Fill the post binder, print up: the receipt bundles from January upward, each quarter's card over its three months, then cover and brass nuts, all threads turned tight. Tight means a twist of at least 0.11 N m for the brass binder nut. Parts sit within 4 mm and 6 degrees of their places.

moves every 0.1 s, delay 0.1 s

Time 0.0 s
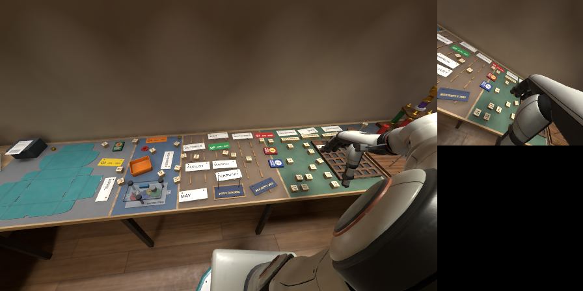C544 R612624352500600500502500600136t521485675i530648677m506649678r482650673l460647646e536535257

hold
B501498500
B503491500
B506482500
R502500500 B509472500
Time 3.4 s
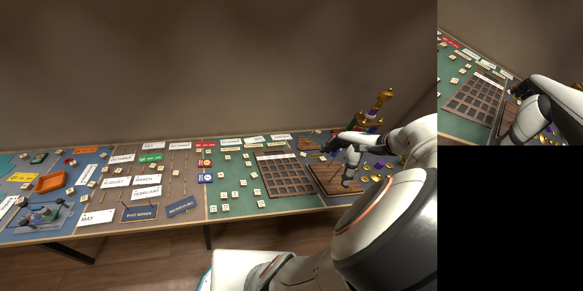C544 R612625352500600500502500600136t521484675i530648677m506649678r482650673l460647646e537537257

R500519500e500520500
R500519500e500521500
R499519500e500521500
R499515500e499520499
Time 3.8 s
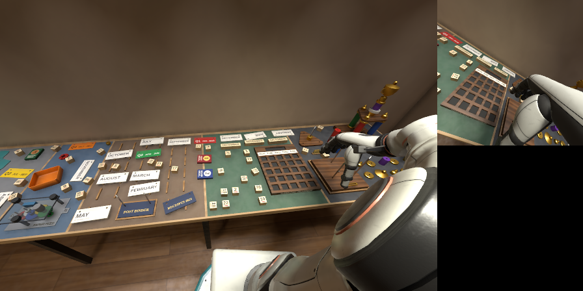C544 R612626352500600500502500600136t521484675i530648677m506649678r482650673l460647646e537537257

R500508499e498514499
R500501499
hold
hold
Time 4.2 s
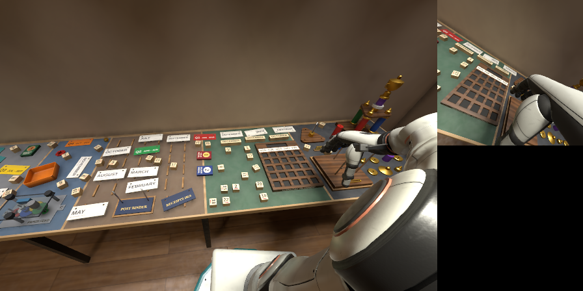C544 R612624352500600500502500600136t521484675i530648677m506649678r482650673l460647646e536535257

hold
R500500500
Ri499500500m500495500
Ri496500500m500466495r500478502l501493503
Ri494500500m501428470r500439488l503462509
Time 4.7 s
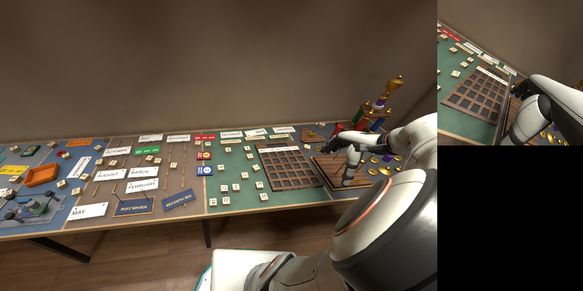C544 R612624352500600500502500600136t521485675i528648677m506638677r482645673l460645647e536535257

Ri493500499m502427443r503413448l509419487
Rm503455440r504435425l509418448
Rm502484464r503472443l506452435
Rl501490458
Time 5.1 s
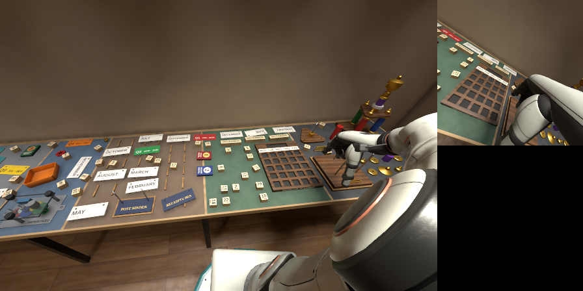C544 R612624352501600500502500600098t521484675i522643678m508564613r486556603l470553603e536535257

Rm500498492l500503482
Rt500501500i499500500m500499494r500501494l501502493
R500498508t500507501i500495500r500501494
R501496518t500512501i500490500
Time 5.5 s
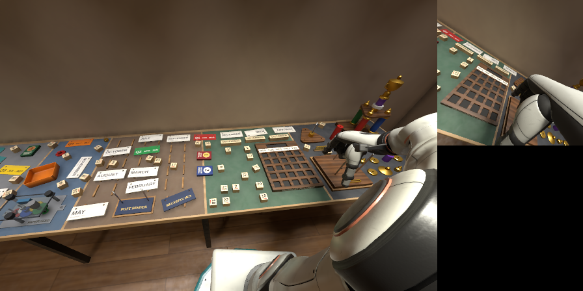C544 R612624354500600500502500600094t522487676i521641678m509562606r486557596l470556585e537535258

R503495528t500516501i500489500
R503494537t500513500i500489499
R503492543t500513500i500489500
R504491546t500513500i500489500
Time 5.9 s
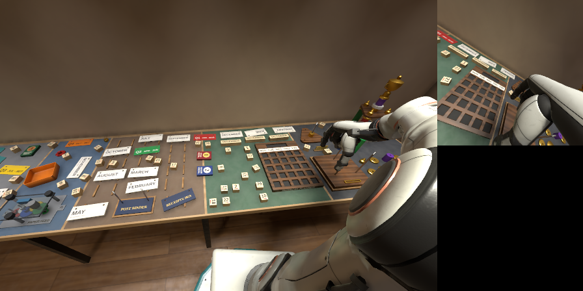C544 R613622369500600499502501600068t522505676i521626678m509562606r486557594l470556585e545536265

R504491548501501500500t500513500i500487500
R503491548t500511500i500488495
R504490549t500509496i500488488
R504490548t500509490i500494491
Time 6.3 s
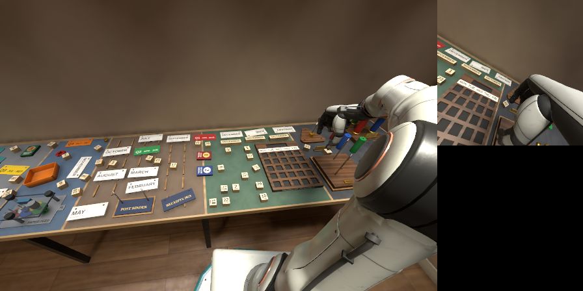C544 R615618390500600498503502600044t522520676i522609672m509562606r486557594l470556585e555539278

R503491544t500508486i500496491
R503492539t501506500i501496501m500500499r500500498l500500499
R503493532t500499506i502489493m500501500r500500499l500499500
R501495522t502508495i502491491m501500500l500500501
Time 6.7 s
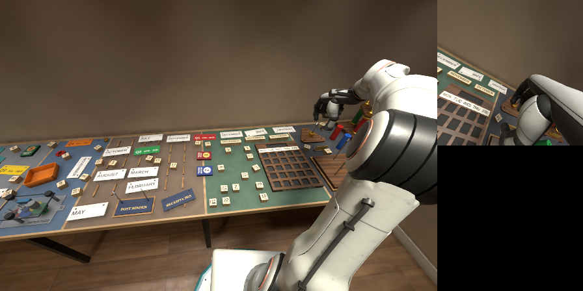C544 R616615408500600498503502600033t522527671i522601666m509562605r486557593l470555584e561544290

R501496511t501504485i501500491m500500501l500500501
R500498503t498499492i498509503
Rt498494499
hold
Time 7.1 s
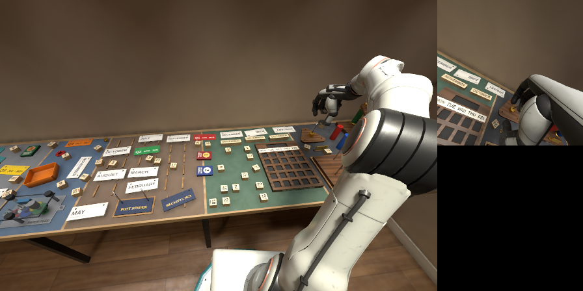C544 R616614411500600499503501600033t522529661i522604662m509562606r486557593l469555585e562545292

hold
hold
Rt499500500
hold
